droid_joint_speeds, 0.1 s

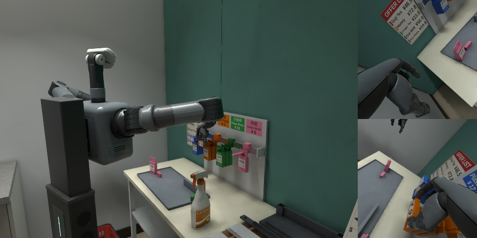R joints 78 78 -77 108 111 -45 -23, 588 -173 271, 0 2 -100, 47 88 2, 24, tips 16 17 123, 26 71 125, 6 45 64, -14 43 56. L joints 24 115 -42 120 109 -27 -16, 501 419 242, 5 8 -100, -86 50 0, 43, tips 16 -6 124, 27 -87 125, 6 -44 75, -13 -40 66. Torso joints 682. Base. Camera -526 -975 667, 74 65 -18, 66 -75 -2

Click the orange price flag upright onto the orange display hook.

[0.01, 0.02, -0.05, 0.05, -0.16, 0.11, 0.14, 0.91, 0.000, 0.000, 0.000, 0.000, 0.000, 0.000, 0.000, 0.000, 0.000, 0.000, 0.000, 0.000, 0.00, 0.00, 0.00, 0.00, -0.01, 0.00, 0.01, 0.54, 0.000, 0.000, 0.000, 0.000, 0.000, 0.000, 0.000, 0.000, 0.000, 0.000, 0.000, 0.000, 0.000, 0.000, 0.000, 0.00]
